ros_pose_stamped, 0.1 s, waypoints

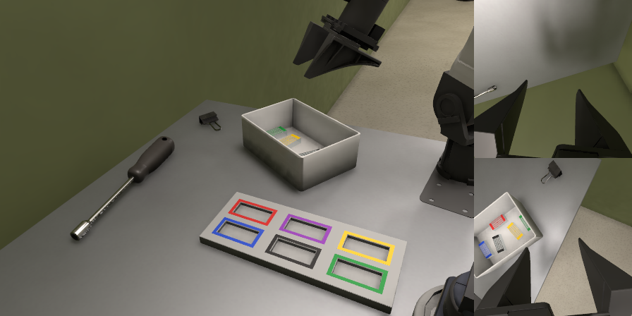R 343 -336 105, 34 37 -87, 69 -72 -4, 75. L 322 302 106, 53 1 -85, 37 90 24, 75. Camera 37 243 338, 53 -65 -55, -80 -60 -6
right_pose: {position: {x: 0.3431, y: -0.3355, z: 0.1054}, orientation: {x: -0.899, y: -0.355, z: -0.233, w: 0.112}}
right_gripper: {position: 0.0750}
left_pose: {position: {x: 0.3217, y: 0.3017, z: 0.1056}, orientation: {x: 0.218, y: 0.936, z: 0.065, w: 0.268}}
left_gripper: {position: 0.0750}

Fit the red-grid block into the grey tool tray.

right_pose: {position: {x: 0.3395, y: -0.3188, z: 0.1085}, orientation: {x: -0.816, y: -0.514, z: -0.253, w: 0.073}}
